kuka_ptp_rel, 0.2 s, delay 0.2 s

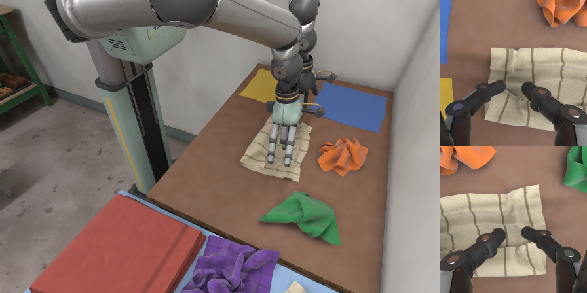R joints 108 15 -122 98 -60 2 -99, 564 -69 899, 19 -1 -98, 2 -100 1, 18, tips 0 -19 145, 23 99 132, 0 17 147, -23 98 133. L joints 106 23 -118 102 -63 -2 -101, 561 108 898, 20 1 -98, 3 -100 0, 18, tips 0 19 145, 23 -99 133, 0 -17 147, -23 -99 133. Torso joints 724. Base. Camera 648 -654 1429, -34 63 -70, 89 46 -2

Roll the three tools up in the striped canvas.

R: PTP_REL {A1 -3.35, A2 -2.52, A3 -1.65, A4 -8.21, A5 0.78, A6 4.42, A7 -4.69}
R: GRIP(32.9)
L: PTP_REL {A1 -3.17, A2 -2.53, A3 -1.22, A4 -7.87, A5 0.65, A6 3.79, A7 -3.55}
L: GRIP(33.5)
L: SET_index({index_x 0.0, index_y -0.9, index_z -1.1})
